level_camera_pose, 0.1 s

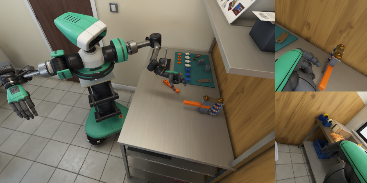R -523 563 431, 21 95 -23, 61 -31 -73, 96, tips 15 -12 123, 21 106 124, 4 106 125, -13 107 122, -28 104 102. L 264 636 666, 39 53 -75, -88 -2 -47, 49, tips 15 -3 124, 15 -90 126, 6 -44 75, -10 -40 66, -21 -39 60. Base. Camera 815, -1 71 70, 100 1 0
R369641358521595477561469427096t500500500i500500500m500500500r500500500l500500500 L566659417539553425412498453049t500500500i500500500m500500500r500500500l500500500 B500500500

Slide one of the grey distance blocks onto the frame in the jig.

L575661427544557430416498446049
